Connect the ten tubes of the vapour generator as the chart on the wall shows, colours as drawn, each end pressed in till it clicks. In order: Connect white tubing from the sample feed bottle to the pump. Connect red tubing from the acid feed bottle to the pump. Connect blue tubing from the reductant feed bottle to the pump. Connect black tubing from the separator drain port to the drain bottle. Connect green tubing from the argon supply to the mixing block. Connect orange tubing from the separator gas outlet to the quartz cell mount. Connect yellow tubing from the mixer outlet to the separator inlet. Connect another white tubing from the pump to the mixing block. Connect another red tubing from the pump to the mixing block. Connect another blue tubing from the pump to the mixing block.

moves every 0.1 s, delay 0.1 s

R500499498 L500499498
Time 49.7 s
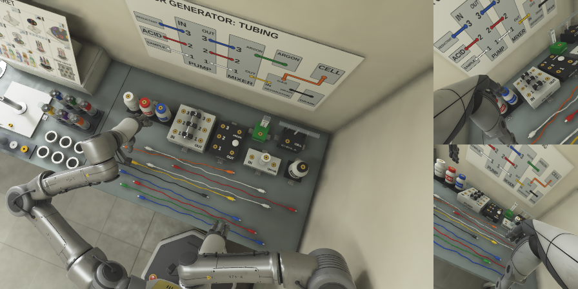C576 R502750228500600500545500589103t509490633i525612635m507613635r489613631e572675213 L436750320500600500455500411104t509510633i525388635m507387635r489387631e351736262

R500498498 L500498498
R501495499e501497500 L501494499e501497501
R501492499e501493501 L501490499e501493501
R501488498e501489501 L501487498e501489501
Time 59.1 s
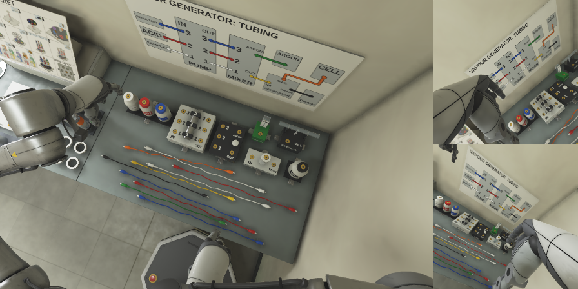C576 R502674228500600500545500589053t511502634i516596636m507547581r489543571e571598215 L435674320500600500455500411054t511498634i516403636m506453580r489457571e350658261

Rt502510500i500490500 Lt502491500i500510500
Rt502510500i500489500 Lt502490500i500510500
R501499498t502510500i500489500 L501498498t502491500i500510500
R501499497t502510500i500489500 L501497497t502491500i500511500
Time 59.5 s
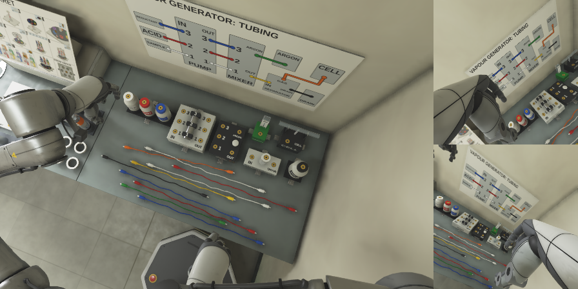C576 R502674228500600500545500589035t513514634i516583636m507547581r489543571e571598215 L436674320500600500455500411036t512487634i516416636m506453580r489457571e350658261

R501499497t501508500i500489500 Lt501492500i500511500
Rt501507500i500494499 Lt501493500i500508500
Rt501508500i500495499 Lt501492500i500507500
Rt500502500 Lt502491500
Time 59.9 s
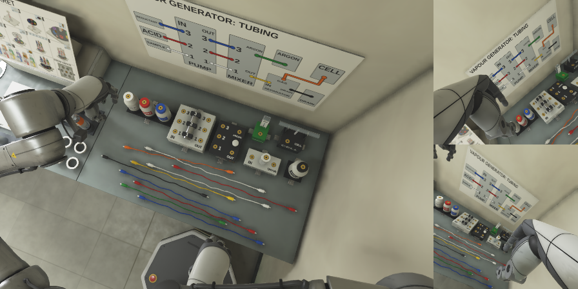C576 R502674228500600500545500589019t514524634i517572635m507547580r489543571e572598215 L436674320500600500455500411021t514477634i517427636m507453580r489457571e350658261

Rt500507498i501488497m500500498r500500499 Lt500497499i500507498
Rt500500501i500500501m500500499r500500501 Lt500501500i500502500 B502504502
Rt500503501i499501501m500500501r500500501 Lt500499500 B505514506
Rt500502501m500500501r500500501 Lt501497500 B509527510
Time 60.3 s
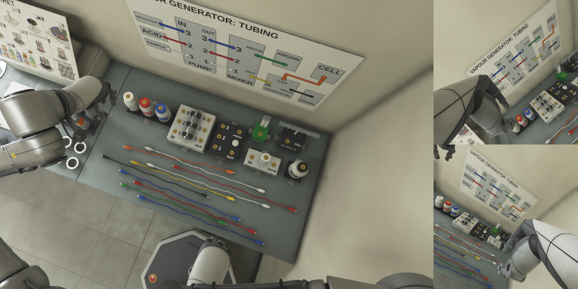C576 R502674229500600500545500590012t515528634i517567635m507547579r489543571e569598218 L435673320500600500455500411014t515473634i517432635m507453580r489457571e347658262

Rt501512497i501490497m500500499r500500499 Lt501495500 B513538514
Rt500502500i500501500m500501500 Lt501494499i501507498 B516546518
Ri500502500m500500501 Lt500498500i499500499 B517550520
Rt499496501m500500501 Li499499500 B516549519
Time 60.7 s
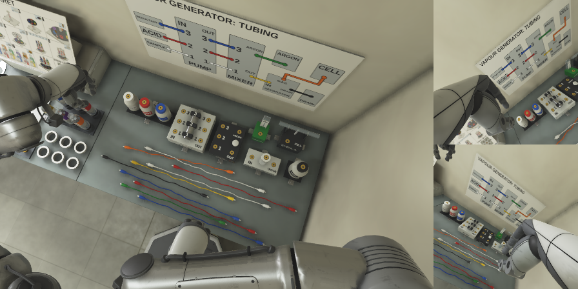C576 R485674244500600500540500591006t516534634i517566634m507547580r489543571e552598237 L414674332500600500460500408007t516467634i517435635m507453580r489457571e328658270

Rr500500501 B515545518
L505496493 B512537515
Li500499500 B509526510
B505513505
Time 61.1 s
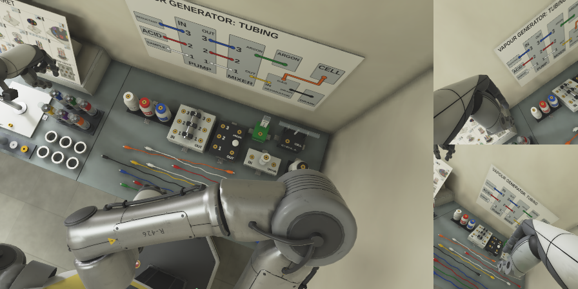C576 R465674258500600499536500593010t515532634i517569635m507547581r489543572e536598252 L390674343500600500464500407009t516468634i516432636m507453580r489457571e311658277

hold
hold
hold
hold
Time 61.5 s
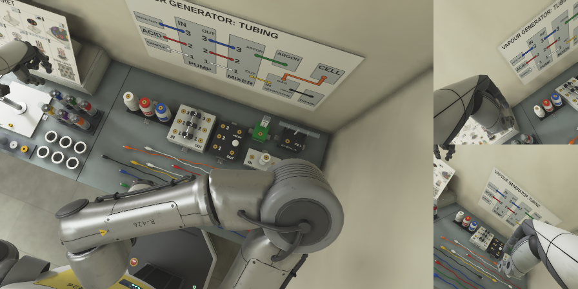C576 R466674259500600500535500594010t515532634i517569635m507547580r489543572e536598253 L390673343500600500464500407009t516468634i517432635m507453580r489457571e310658277

hold
hold
hold
hold
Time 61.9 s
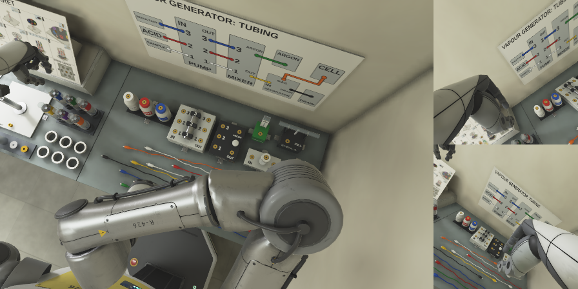C576 R464674260500600500535500594010t515532634i517569635m507547580r489543572e535598253 L388674344500600500465500406009t516468634i517432635m507453580r489457571e310658277

hold
hold
hold
R498501498499500501500
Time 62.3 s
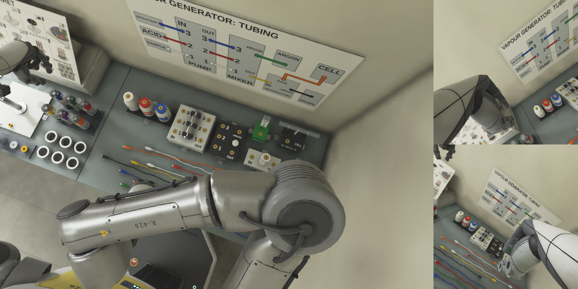C576 R465674259500600500535500594010t515532634i517569635m507547580r489543572e535598253 L389674343500600500465500407009t516468634i517432635m507453580r489457571e310658277

R496504495496500502500
R495507492494501504500
R494509489492501506500
R493511486490501508500
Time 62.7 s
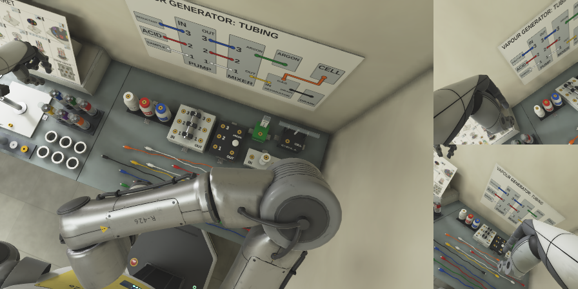C576 R462676257496600493536508593010t515532634i517569635m507547580r489543572e536602255 L389674344500600500465500406009t516468634i517432635m507453580r489457571e310658277

R490512483487501510500
R486512480485502512500
R483512478483503513500
R481510476480503515500
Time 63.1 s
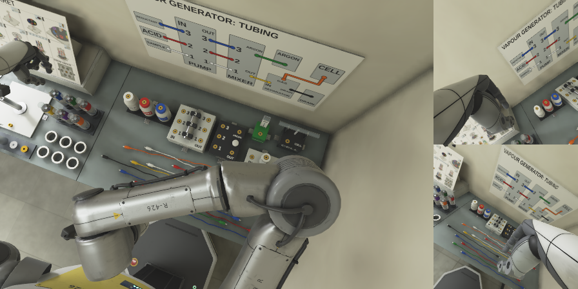C576 R457681249480594474535532588010t515532634i517569635m507547580r489543572e540613260 L389674344500600500465500406009t516468634i517432635m507453580r489457571e310658277

R478506474478504517500
R477502473476506518500
R476497473475507520500
R474491474473508522500
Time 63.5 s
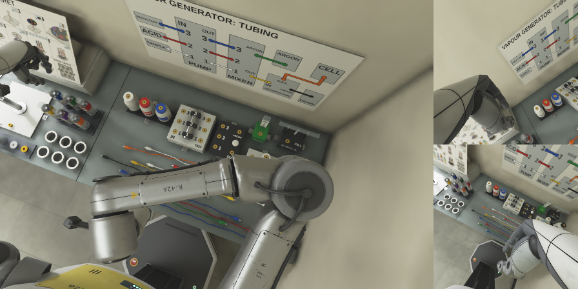C576 R446683237456573447529567569010t515532634i517569635m507547580r489543572e545632263 L389674344500600500465500406009t516468634i517432635m507453580r489457571e310658277

R474484477470509523500
R475476483468510523500
R477470490467512524500
R480465499465514525500
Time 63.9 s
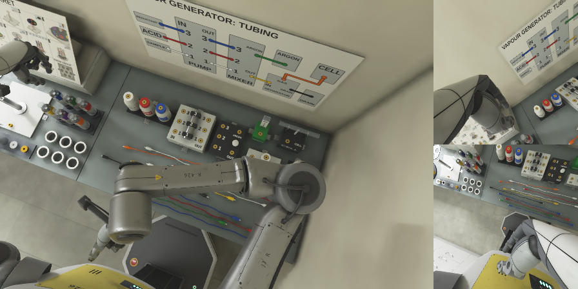C576 R433673228431527433509595529010t515532634i517569635m507547580r489543572e549657262 L389674344500600500465500406009t516468634i517432635m507453580r489457571e310658277

R485461510463515526500
R493460521462516526500
R501462533460518526500
R509466544458519526500e500573462
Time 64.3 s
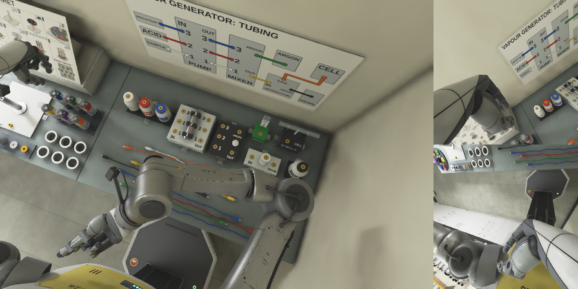C576 R427654236418466454474594477010t515532634i517569635m507547580r489543572e552688252 L389674344500600500465500406009t516468634i517432635m507453580r489457571e310658277

R518475555457519525500e497570457
R527487564456519525500e492569452
R537502570455520525500e488567445
R545519572454520524500e485562441
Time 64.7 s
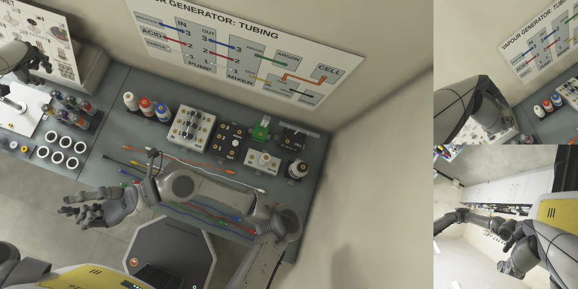C576 R436643264434426512435549442010t515532634i517569635m507547580r489543572e550715233 L389674344500600500465500406009t516468634i517432635m507453580r489457571e310658277

R552537571453519523500e481557437
R557555566453518523500e477551434
R559573557453519523500e473545431
R557591546453519522500e469539430
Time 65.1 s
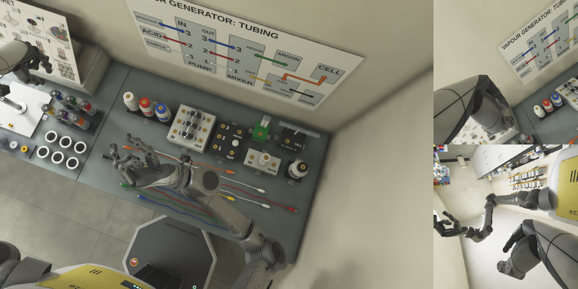C576 R460662297469441575414484451010t515532634i517569635m507547580r489543572e542736206 L389674344500600500465500406009t516468634i517432635m507453580r489457571e310658277

R551607532453519520500e464532431
R545621517452519518500e460526432
R543625507452521512500e460519443
R545613503456523502500e468512463
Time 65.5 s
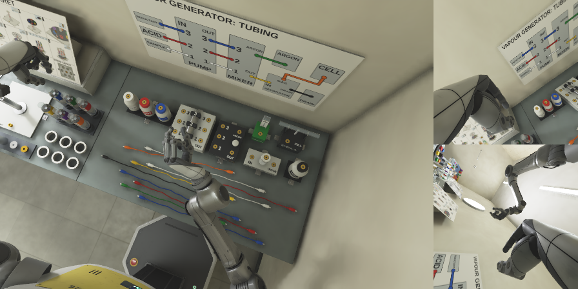C576 R483712311502501600418443503010t515532634i517569635m507547580r489543572e528747178 L389674343500600500465500406009t516468634i517432635m507453580r489457571e310658277

R544600499459522495500e478506483
R544591495460523495500e489503496
R546583488462525498500e497501503
R548572480467528498500e502500506
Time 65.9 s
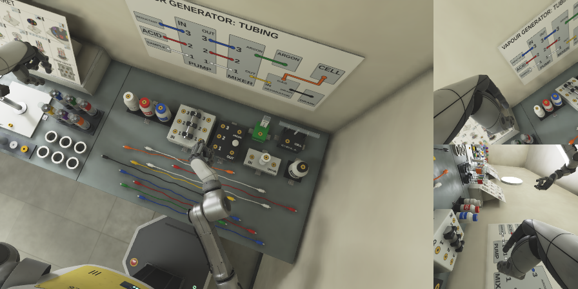C576 R503757310533556576426465558010t515532634i517569635m507547580r489543572e522749174 L389674344500600500465500406009t516468634i517432635m507453580r489457571e310658277

R550560474473531497500e503499507
R550547470479533496500e503499507
R548535469484533494500e503499507
R545524469488531493500e503499508
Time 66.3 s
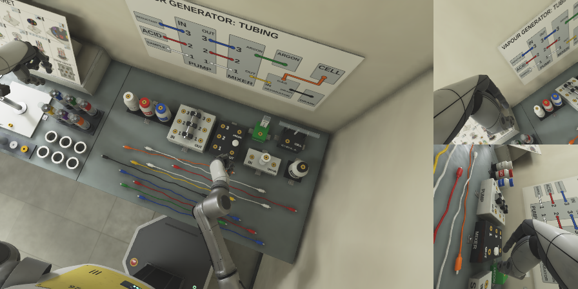C576 R525783296560574530461495592010t515532634i517569635m507547580r489543572e524748175 L389674343500600500465500406009t516468634i517432635m507453580r489457571e310658277

R541516469492530492500e502499507
R536510471496528491500e502500506
R531504473498525491500e501500506
R526500476500521491500e501500506
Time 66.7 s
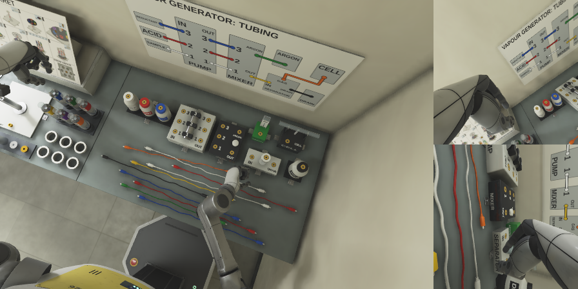C576 R542790282573568494502506600010t515532634i517569635m507547580r489543572e525748176 L389674344500600500465500406009t516468634i517432635m507453580r489457571e310658277

R521497479501518491500e501499505
R517496483502515492500e501500505
R513496487502512493500e501500505
R510497490502509495500e501500505
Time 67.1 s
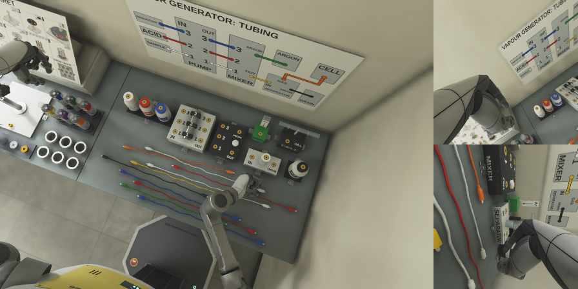C576 R551789273576560476528503596010t515532634i517569635m507547580r489543572e526748177 L389674344500600500465500406009t516468634i517432635m507453580r489457571e310658277

R506497493501506497500e500499503
R503498496501503498500
hold
hold
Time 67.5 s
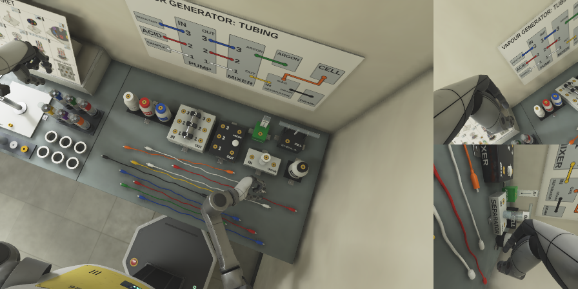C576 R553788271577558472535500594010t515532634i517569635m507547580r489543572e526748178 L389674344500600500465500406009t516468634i517432635m507453580r489457571e310658277

hold
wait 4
L500500499
L499504501
L498513506500499501500e505513505
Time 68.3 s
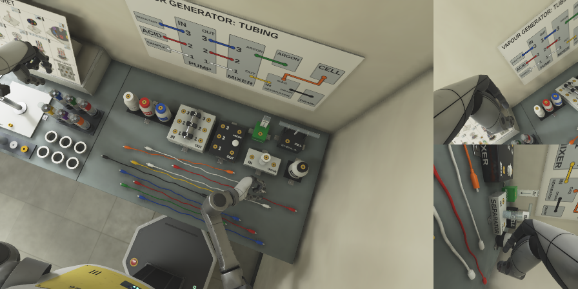C576 R553788271577557472535500594010t515532634i517569635m507547580r489543572e526748178 L389675344500600500465500406009t516468634i517432635m507453580r489457571e310659277

L497525511500497503500e507523507
L495538516499497504500e510531508
L494550518499496506500e513541507
L495562517499496508500e517548506
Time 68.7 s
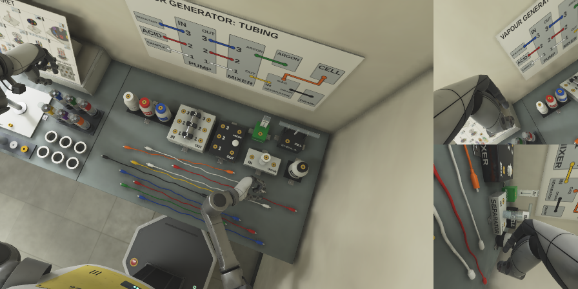C576 R553788271577557472535500594010t515532634i517569635m507547580r489543572e526748178 L386691351494600498469496405009t516468634i517432635m507453580r489457571e314671279

R500500499 L496573513499496511500e521554504
L498583507498496513500e525560500
L502587501499496514500e530565495
L507583498502497515500e535565490
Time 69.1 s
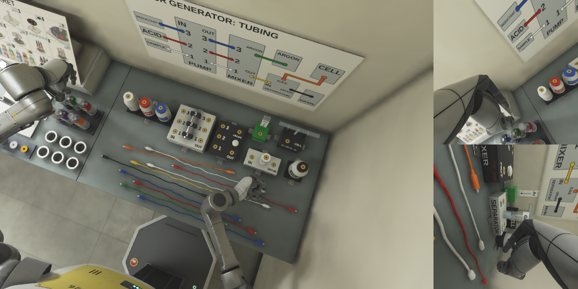C576 R553788271577557472535500594010t515532634i517569635m507547580r489543572e526748178 L384725355478597494476488404009t516468634i517432635m507453580r489457571e324696279

L511579494504497516500e540564486
L517573488505498517500e544561482
L524569480505500518500e548558477
L531562472506502518500e550553472
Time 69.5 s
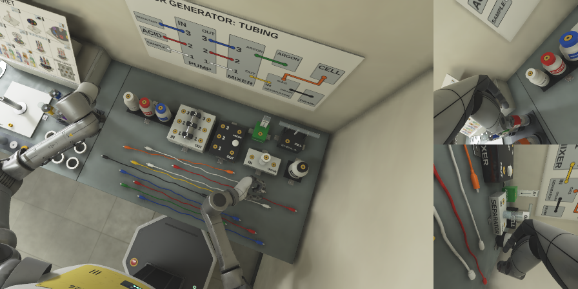C576 R553788271577557472535500594010t515532634i517569635m507547580r489543572e526748178 L390757351455589498482488402009t516468634i517432635m507453580r489457571e342722271

L538552465507504518500e551547469
L543542461507505518500e551541468
L546531460507506516500e549534468
L547522460507507514500e546527469
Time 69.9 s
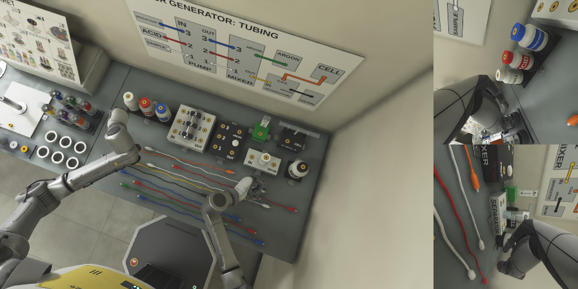C576 R553788271577557472535500594010t515532634i517569635m507547580r489543572e525748178 L407776337434575509478493403009t516468634i517432635m507453580r489457571e363740257

L545513461507507513500e542520471
L542506464507506511500e538515474
L537501470506506508500e531511478
L529499475505505506500e525507482
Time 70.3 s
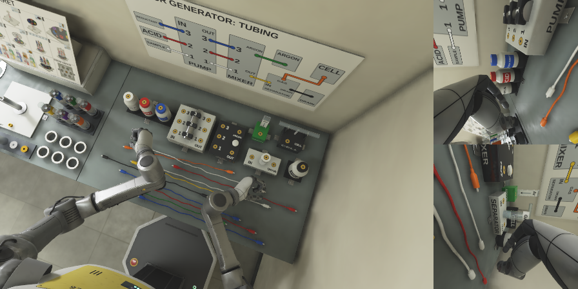C576 R553788271577557472535500594010t515532634i517569635m507547580r489543572e526748178 L425779322425562523469498405009t516468634i517432635m507453580r489457571e379748246

L521497482504503504500e518504488
L512498489502502502500e511502494
hold
L500500499
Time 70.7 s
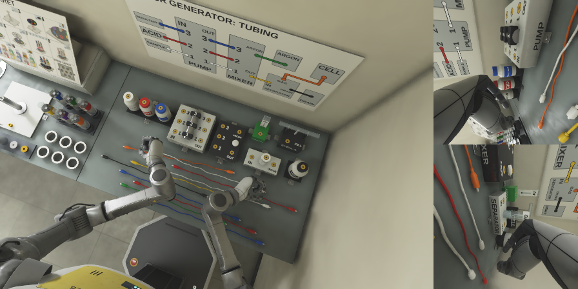C576 R553788271577558472535500594010t515532634i517569635m507547580r489543572e525748178 L431778317423557528466500406009t516468634i517432635m507453580r489457571e384749242

hold
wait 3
L498499499
L497500500
hold
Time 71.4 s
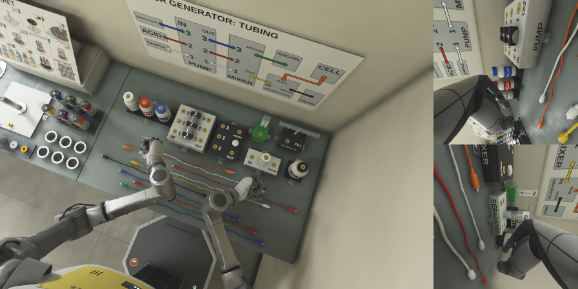C576 R553788271577558472535500594010t515532634i517569635m507547580r489543572e525748178 L431778317423558528466500406009t516468634i517432635m507453580r489457571e383749242

hold
L499499499
hold
R499500499 L499502499
R499505499 L499513499
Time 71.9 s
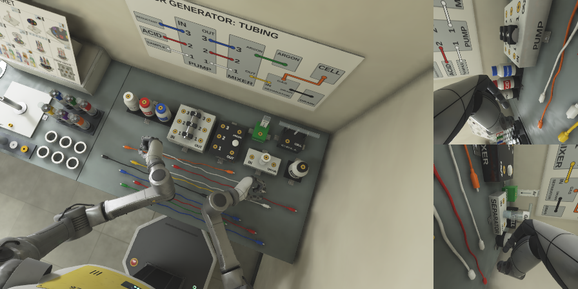C576 R553788271577557472535500594010t515532634i517569635m507547580r489543572e525748178 L431779317423558528466500406009t516468634i517432635m507453580r489457571e383749242

R499510499 L500523499
R499511500 L500528500
R500511499499500500500 L499528500500500500500
R499511499 L499526499
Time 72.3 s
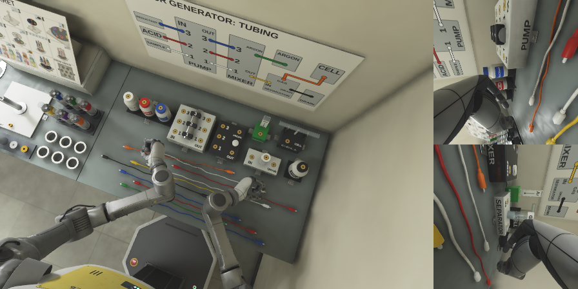C576 R553793271577557471535500594010t515532634i517569635m507547580r489543572e525748179 L431790318423557528466500406009t516468634i517432635m507453580r489457571e385749241

R499508499 L500520499
R499504499 L499510499
hold
R500499499 L499499499500500500500
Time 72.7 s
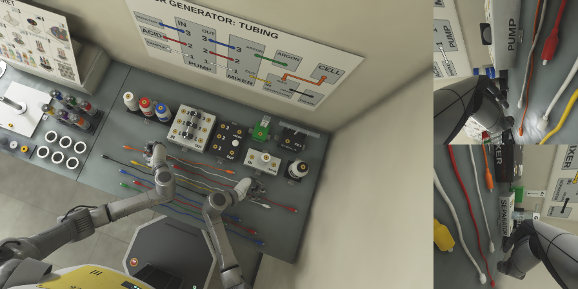C576 R553796271577557471535501594010t515532634i517569635m507547580r489543572e524748179 L431796317423557528466500406009t516468634i517432635m507453580r489457571e385749240

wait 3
R499499500
hold
hold
R499509500 L501510500
R500518501 L501519501
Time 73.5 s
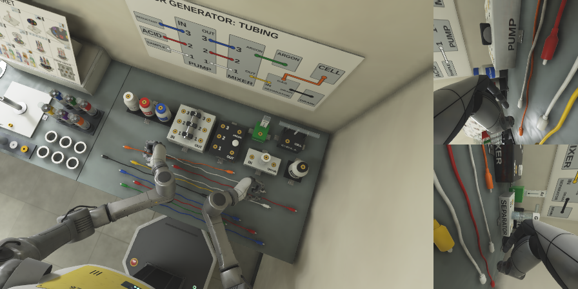C576 R553796271577557471535501594010t515532634i517569635m507547580r489543572e524748179 L431796318423557528466500406009t516468634i517432635m507453580r489457571e386749240

R500516501 L501517501
R499509500 L500510500
R498504497 L498504497
R498501496 L498501495
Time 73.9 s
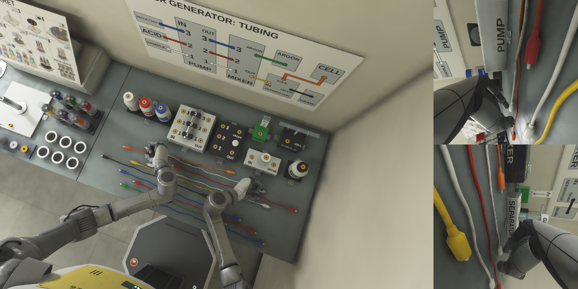C576 R553802271577557471535501594010t515532634i517569635m507547580r489543572e523748180 L431803318422557528466500406009t516468634i517432635m507453580r489457571e388749240

hold
R499499499i500500501 L499499499
R500496501 L500496501
R500493502 L500494502
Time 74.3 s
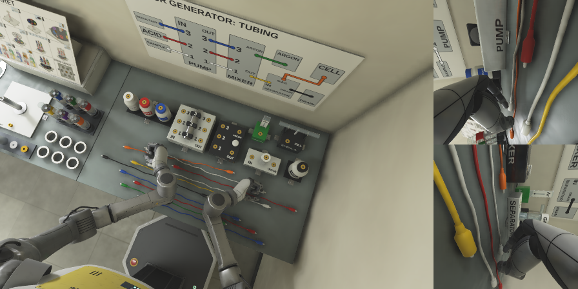C576 R553802271577557471535501594010t515532634i516570636m507547580r489543572e523748180 L431802317423557528466500406010t516468634i516431636m507453580r489457571e387749240

R501496506 L502497506
R501501510 L504502510
R501502508 L504506509
R500501503 L503507505
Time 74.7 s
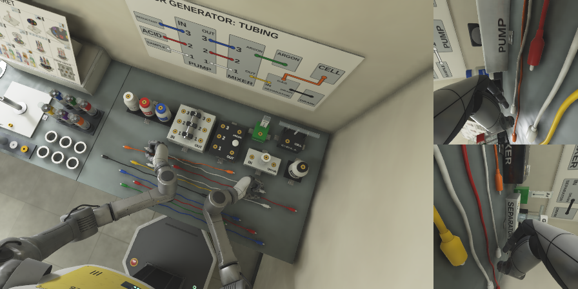C576 R553802274577557471535501594010t515532634i517570636m507547580r489543572e523748183 L432802320423557528466500406009t516468634i517432635m507453580r489457571e390749242

R500503500 L501505503
R500506500 L501503503
R500507500 L501503502
R500506500 L500503501
